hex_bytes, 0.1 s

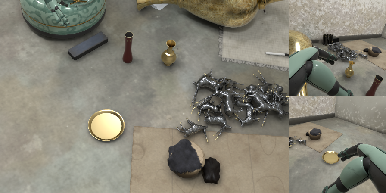R -216 1309 1264, 60 80 7, 11 0 -99, 81, tips 13 -10 103, 18 89 104, 3 90 105. L 60 1296 1578, -23 62 -75, -94 5 33, 81, tips 13 10 103, 18 -89 104, 3 -89 105. Camera 1631, 6 83 56, 100 -7 0

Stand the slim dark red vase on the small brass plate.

7B880585E8008008000008008008008008008008008008007A2806844800800800000800800800800800800800800800
